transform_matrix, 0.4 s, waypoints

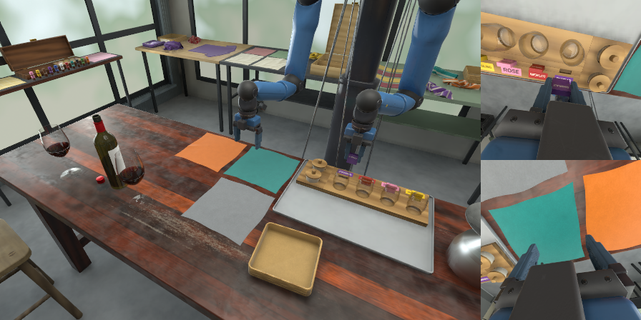R 450 -250 125, 0 0 -100, 0 -100 0, 94. L 322 145 137, 0 1 -100, 10 -99 -1, 35. Base. Camera 1229 299 724, -65 -49 -59, -59 80 -1
right matrix: 1.000 0.000 0.000 0.450 0.000 -1.000 0.000 -0.250 0.000 0.000 -1.000 0.125; gripper: 0.094
left matrix: 0.995 0.103 0.002 0.322 0.103 -0.995 0.012 0.145 0.003 -0.011 -1.000 0.137; gripper: 0.035
base: 0.000 0.000 0.000

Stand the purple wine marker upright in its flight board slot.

left matrix: 0.994 0.111 -0.005 0.312 0.111 -0.994 -0.001 0.129 -0.005 0.000 -1.000 0.101; gripper: 0.029
